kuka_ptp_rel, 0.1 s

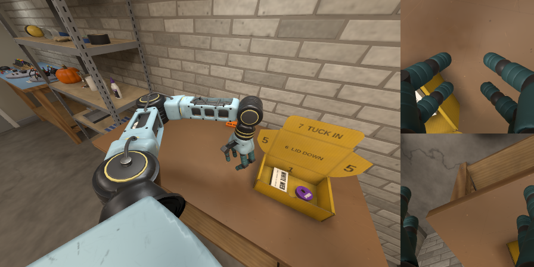R joints 75 57 -70 135 90 -101 -14, 337 -168 1005, -1 0 -100, 0 100 0, 112, tips 19 -66 131, 19 66 131, -19 66 131, -19 -66 131. L joints 81 68 -75 122 91 -97 -36, 400 252 1007, 0 0 -100, 0 100 0, 32, tips 19 24 131, 19 -24 131, -19 -24 131, -19 23 131. Torso joints 715. Base. Head 55 41. Camera 100 69 1424, 43 62 -65, 82 -58 0

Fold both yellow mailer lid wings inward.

L: GRIP(31.8)
SET_base({forward 10.3, left -15.0, turn_left 3.32})
